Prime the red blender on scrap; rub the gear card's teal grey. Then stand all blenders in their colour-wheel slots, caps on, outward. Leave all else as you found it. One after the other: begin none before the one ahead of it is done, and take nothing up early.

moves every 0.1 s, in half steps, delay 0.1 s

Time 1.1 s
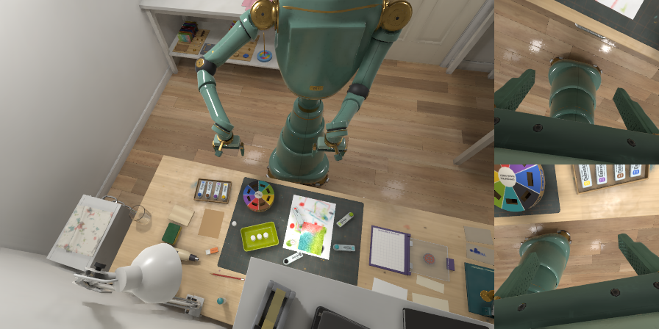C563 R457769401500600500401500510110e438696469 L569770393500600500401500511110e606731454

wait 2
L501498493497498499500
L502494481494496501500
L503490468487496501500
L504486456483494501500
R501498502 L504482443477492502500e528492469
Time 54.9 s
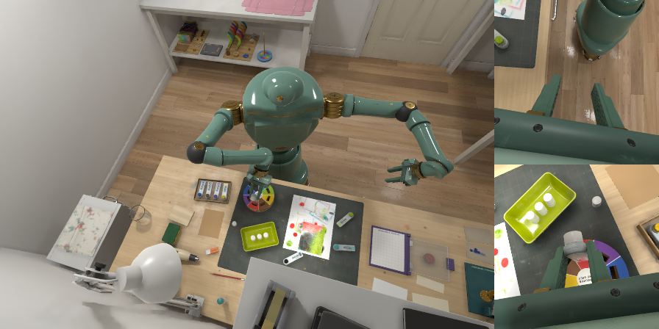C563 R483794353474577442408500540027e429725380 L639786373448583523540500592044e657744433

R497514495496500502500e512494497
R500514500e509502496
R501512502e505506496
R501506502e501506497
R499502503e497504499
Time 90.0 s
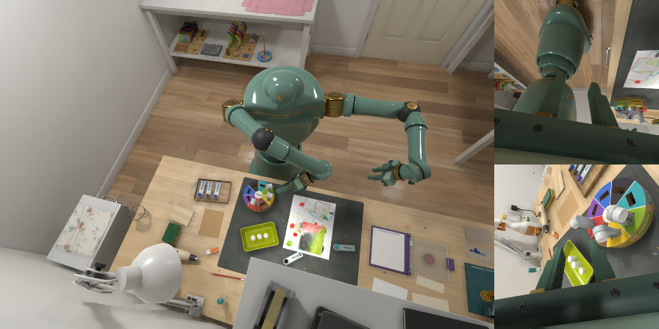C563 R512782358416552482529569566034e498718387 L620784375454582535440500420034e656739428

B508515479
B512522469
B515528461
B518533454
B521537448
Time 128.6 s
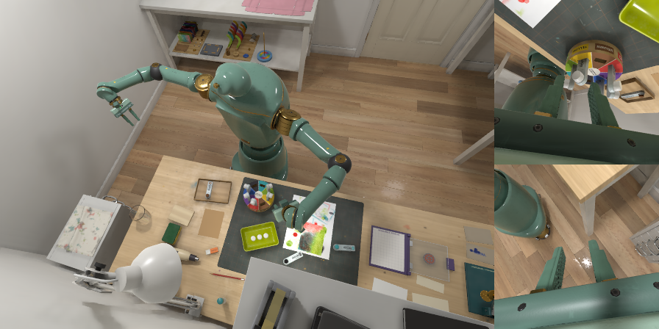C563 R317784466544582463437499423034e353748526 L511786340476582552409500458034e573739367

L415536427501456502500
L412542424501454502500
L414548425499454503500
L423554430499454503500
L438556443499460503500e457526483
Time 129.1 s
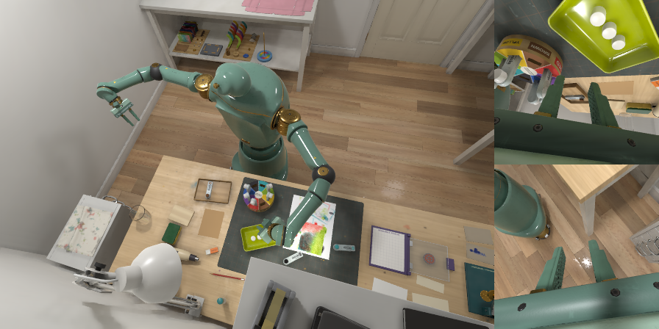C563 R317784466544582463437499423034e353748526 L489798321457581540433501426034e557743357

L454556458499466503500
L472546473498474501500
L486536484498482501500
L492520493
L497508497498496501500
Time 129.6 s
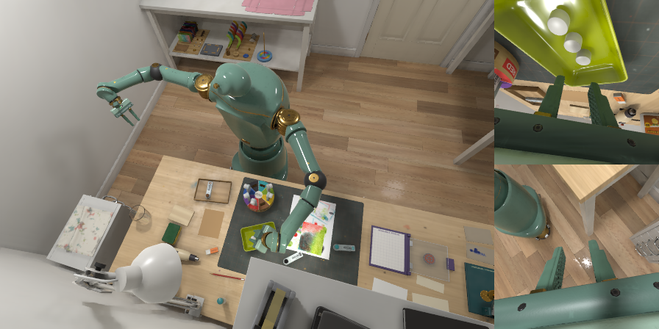C563 R317784466544582463437499423034e353749526 L479810312447580529452501412034e549750354

hold
hold
hold
L495514504
L492528506
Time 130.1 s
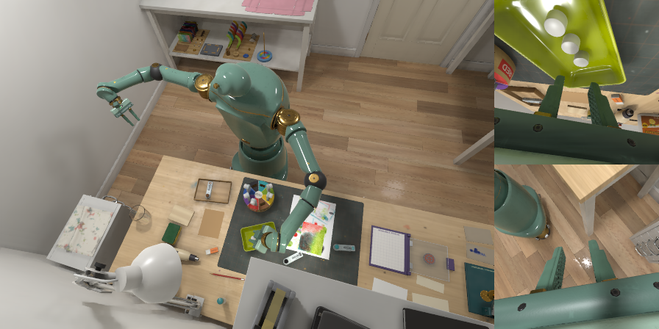C563 R317784466544582463437499423034e353749526 L479811312447580528453500412034e549751354

L493536503
L498536501
L500530500
L500522500
L501510502
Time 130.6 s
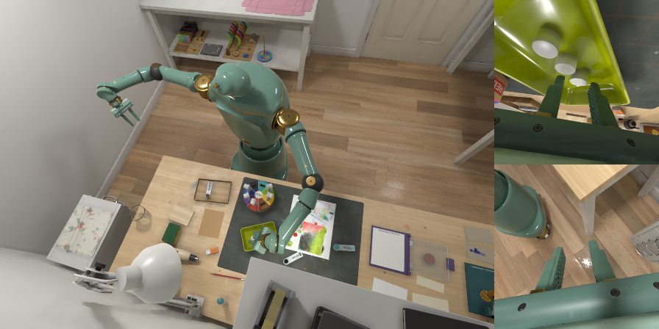C563 R317784466544582463437499423034e353749526 L478820312447580528453500412034e547755354

L501502502
hold
L500498500500500500466
hold
hold
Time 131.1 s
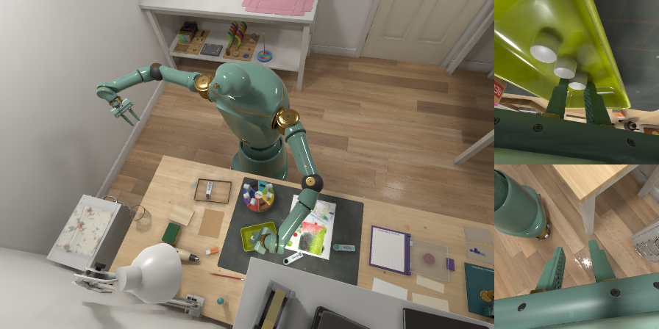C563 R317784466544582463437499423034e353749526 L478821312447580528453500412023e547756354

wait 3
L500478500
L499456503
L485434516501510502500
L468420530501520502500
L446426549500528500500
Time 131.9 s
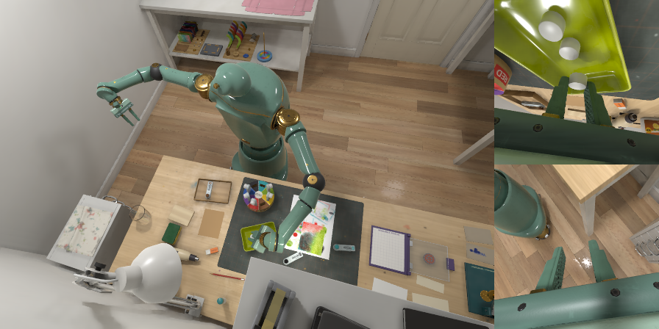C563 R317784466544582463437499423034e353749526 L476813314447580529451500413023e548752354

L428442564500532500500e458466491
L420458570502532499500e445472490
L417470572502532499500e440480495
L416482575500532500500
L414490575501530502500
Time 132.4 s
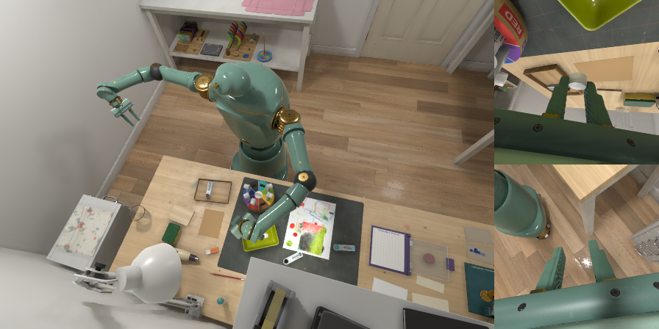C563 R317784466544582463437499423034e353748526 L457798330458580543428500430023e536744352

L414500575501530502500
L416508575500532500500
L419518573500532500500
L423526567501528502500
L438534555499524503500
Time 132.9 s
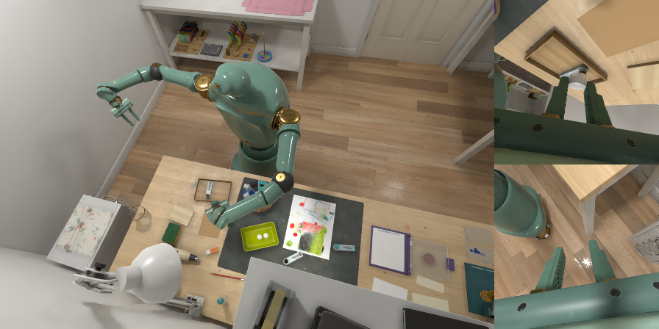C563 R317784466544582463437499423034e353748526 L434799350473580554411501455023e513745352

L452538544498522501500
L469536528500516500500
L483528515500510500500
L494518507
L499506503
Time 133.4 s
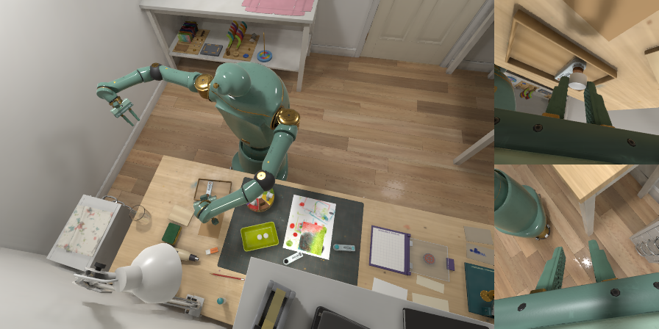C563 R317784466544582463437499423034e353748526 L422809361483579558404501472023e496751357

hold
hold
L493500523500502500500
L487502543
L485510544498502501500
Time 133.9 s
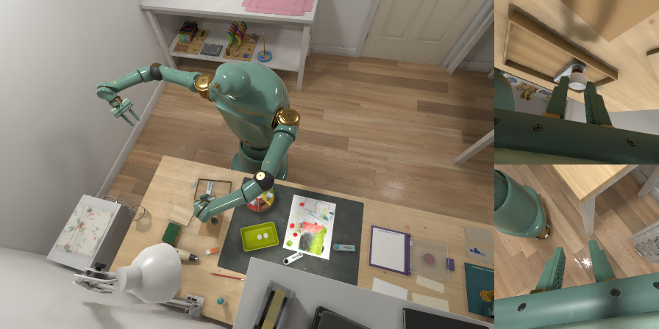C563 R317784466544582463437499423034e353748526 L421810363484580558404500473023e496751358

L490518536
L496522520
L501520506
L501520502
L500520500
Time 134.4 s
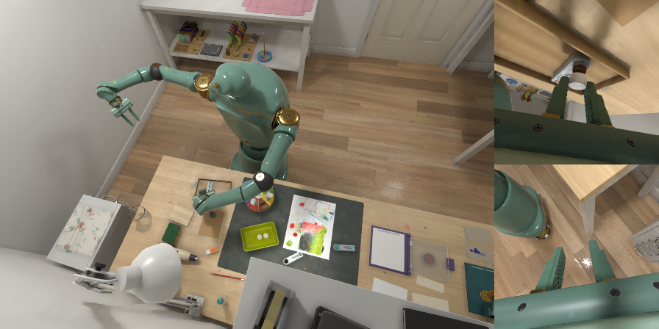C563 R317784466544582463437499423034e353748526 L418815370484580558404500474023e495754358

L500520500
L502518499
L503512501
hold
hold
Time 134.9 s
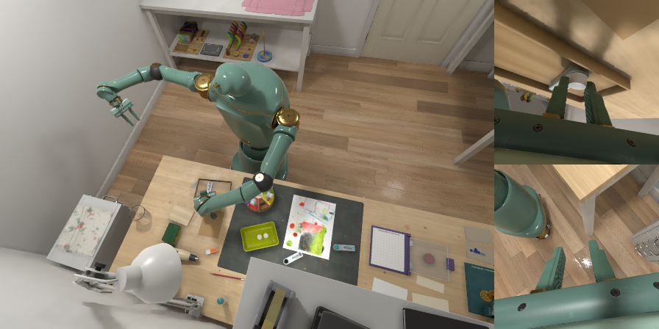C563 R317784466544582463437499423034e353748526 L418819370484580558404499473023e495757358

L501486502
L504464498499498498500e504470494
L516444482499488489500
L532442461500476476500
L550460433497464464500
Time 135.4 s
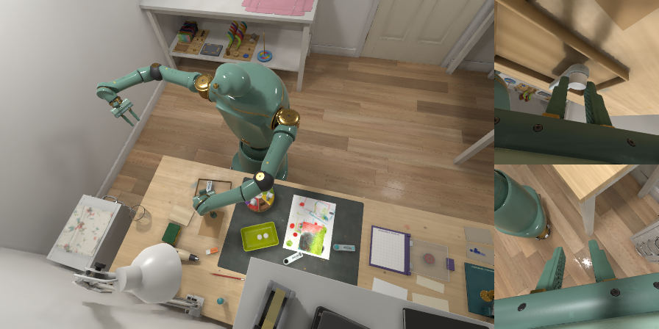C563 R317784466544582463437499423034e353749526 L420812369484581557405503470023e496751357

L564480411493454457500
L573490405490450454500
L577492405489448452500
L580488410489444452500
L581484418490444454500
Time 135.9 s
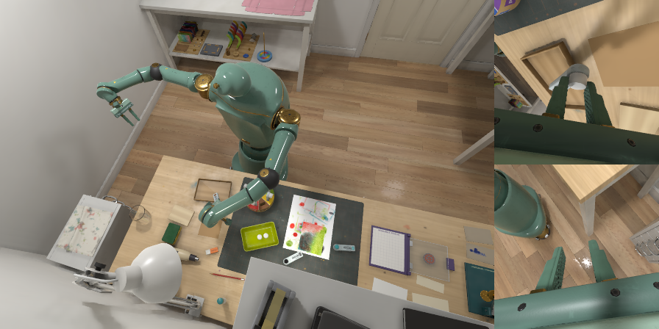C563 R317784466544582463437499423034e353748526 L437806346495588547433532433023e501742356

L583482428493442457500
L582478435494442459500
L580474445494440459500
L576472456495440460500
L576472465496438462500e529500491
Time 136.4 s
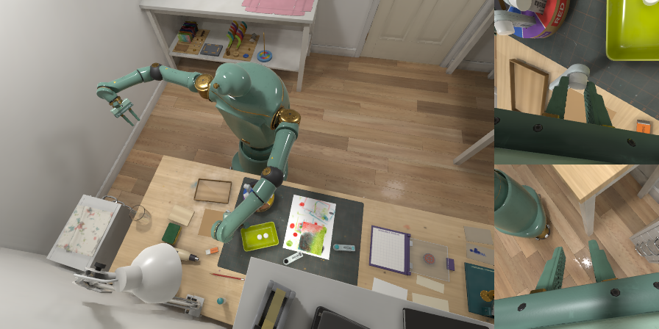C563 R317784466544582463437499423034e353748526 L459801327506590542495543410023e505738355

L572472471499436465500
L569472477500436467500
L564472486502436466500
L558472493505436467500e531496495
L556472498505438469500
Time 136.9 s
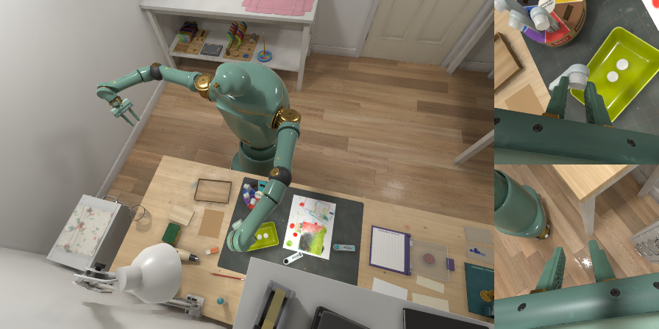C563 R317784466544582463437499423034e353748526 L478793319509588547559533427023e513736353

L551474505507438468500
L545476512512436468500
L540478519514436469500
L536480525516438468500
L531484534520442467500
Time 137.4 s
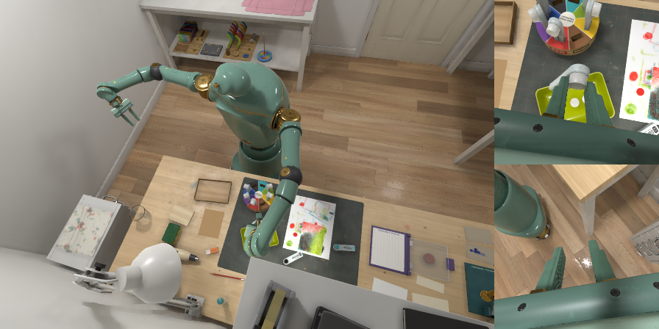C563 R317784466544582463437499423034e353748526 L491787321503582558597512478023e524734352

L527486543526442466500
L522492556531446466500
L515500570534454464500
L508514574532466470500
L500524571525478477500
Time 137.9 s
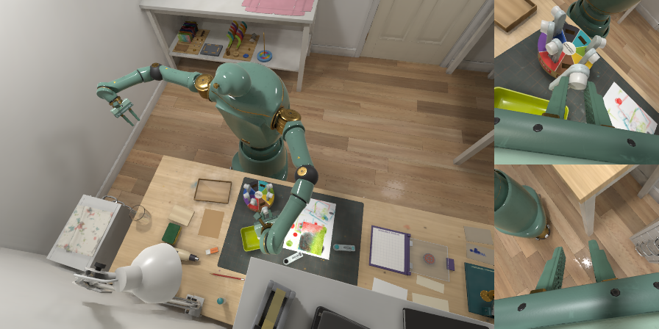C563 R317784466544582463437499423034e353748526 L497784334493566575593478528023e540735353

L496528553516488488500
L494524534508494494500
L495514518
L498506505
hold
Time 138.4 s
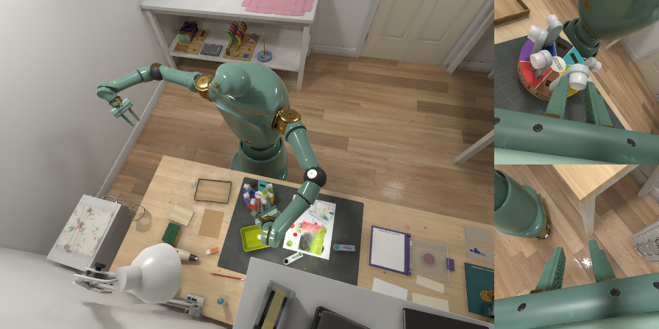C563 R317784466544582463437499423034e353748526 L496790346491556582586463535023e548741354

hold
hold
L494508511502502499500
L488518521
L491520518
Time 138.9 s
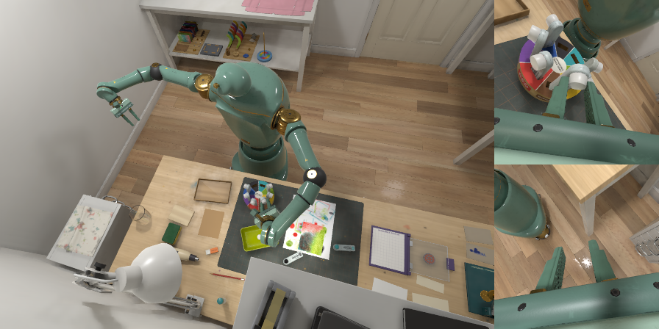C563 R317784466544582463437499423034e353748526 L495792348492556583586462534023e547742354

L498516505500500500500
L501514502
L500512500
L501506502
L501502502
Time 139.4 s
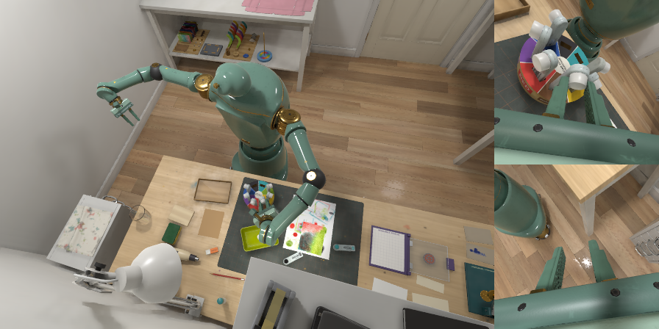C563 R317784466544582463437499423034e353748526 L494796349492555583586462533023e547745354

hold
hold
L501512502
L501524502
L500526500
L500522500500500500514
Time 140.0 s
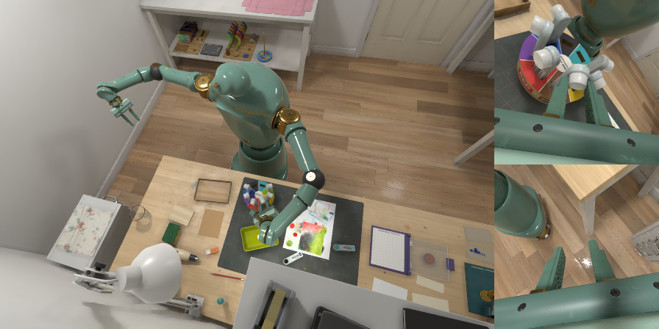C563 R317784466544582463437499423034e353748526 L494799349492555583586462533023e546746354

L501512502500500500511
hold
L503500501
hold
hold
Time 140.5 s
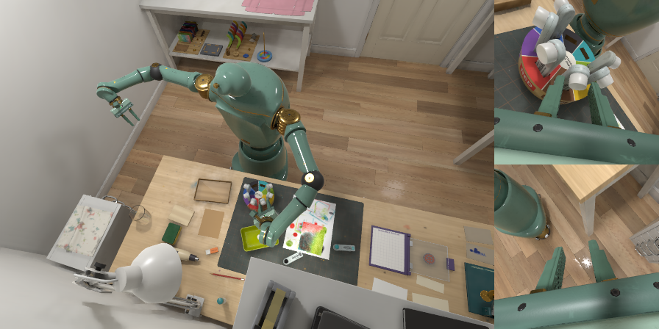C563 R317784466544582463437499423034e353748526 L494802349492555583586462533034e546748353

hold
L502486481
L505476463495498498500
L505480449480496490500
L507488444465494481500
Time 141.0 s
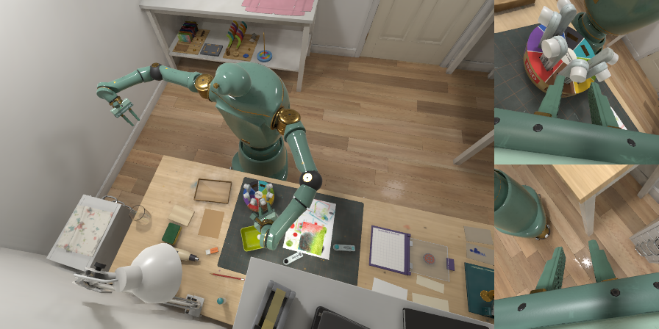C563 R317784466544582463437499423034e353748526 L495800344492558581585462536034e544746353

L503498446452492472500
L500508447442490465500
L500516447437490463500
L500516447435490464500
L499518450435490464500
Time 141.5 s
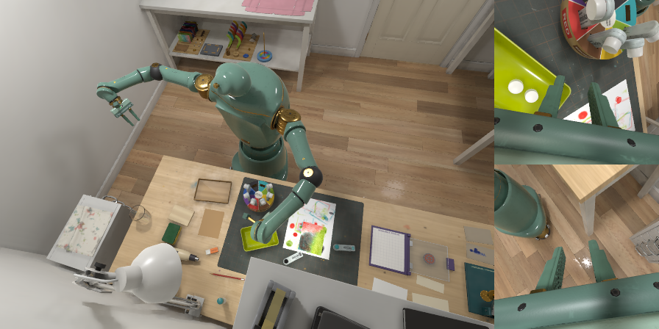C563 R317784466544582463437499423034e353748526 L496801329509590543570463562034e543738353

L500520452435490464500
L500522453437490463500
L501524460437490465500
L502522471444490469500
L503520479452492474500
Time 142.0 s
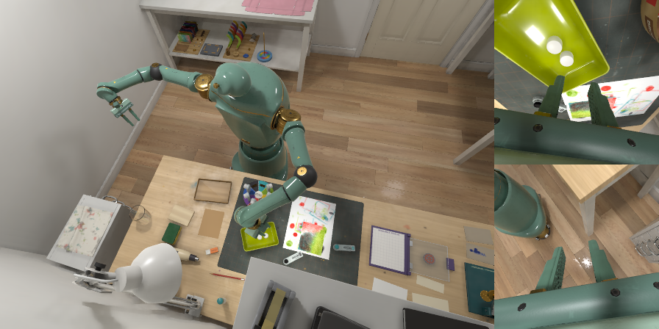C563 R317784466544582463437499423034e353748526 L496807316539591490553487584034e537735353

L505516487466494478500
L503510492477496484500
L503504497488498492500
L502502499495500498500
hold
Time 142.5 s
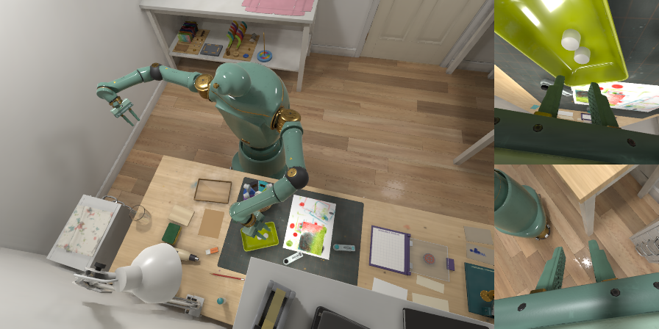C563 R317784466544582463437499423034e353748526 L496810313553580471548500588034e529735352

L501500502
hold
hold
L503524501
L503548501502500499500
L503552501
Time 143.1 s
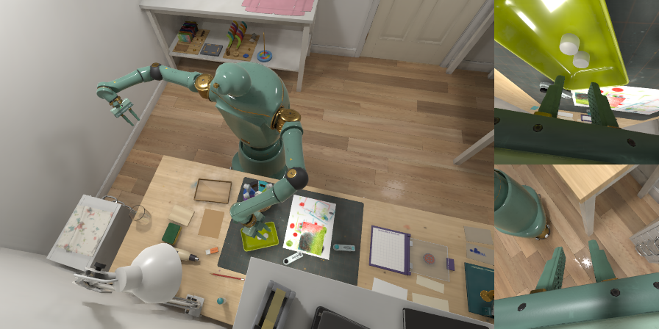C563 R317784466544582463437499423034e353748526 L497814313553580471548500588034e529737352

L500538500
L501520502
hold
hold
L500498500500500500466
